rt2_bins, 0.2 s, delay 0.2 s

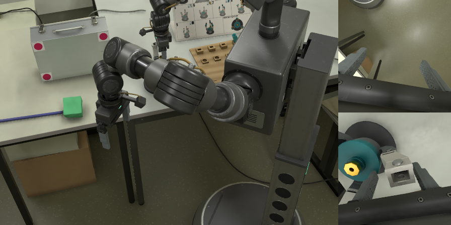R 599 -327 119, 0 0 -100, 61 -79 0, 72. L 359 455 483, 0 0 -100, 0 100 0, 110. Base. Camera -198 1213 1494, 31 -63 -71, -91 -42 -3

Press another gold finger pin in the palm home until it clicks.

0 134 132 128 128 128 48 89 128 128 128 128 128 128 0 128 128 128
